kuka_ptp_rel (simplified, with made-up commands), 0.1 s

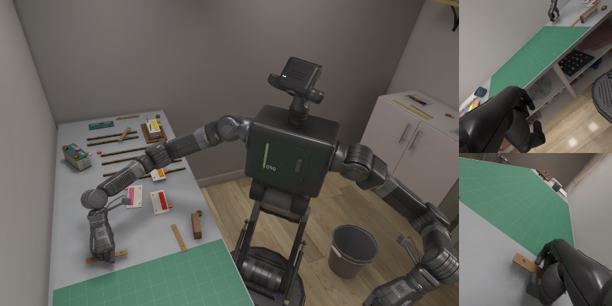R joints 24 56 -15 68 91 -69 -63, 462 -476 843, 1 1 -100, 69 72 2, 6, tips 18 31 106, 18 61 108, 6 43 68, -10 41 61, -21 40 55. L joints -13 59 27 117 88 -82 -35, 329 380 966, 0 0 -100, -64 77 1, 13, tips 17 -27 106, 17 -67 108, 6 -43 74, -10 -40 66, -21 -39 60. Torso joints 336. Base. Camera 894 102 1811, -75 -28 -61, -39 92 6

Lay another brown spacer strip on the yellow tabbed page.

R: PTP_REL {A1 0.13, A2 0.04, A3 -0.01, A4 0.01, A5 -0.02, A6 -0.12, A7 0.08}
R: GRIP(3.6)
L: GRIP(13.0)
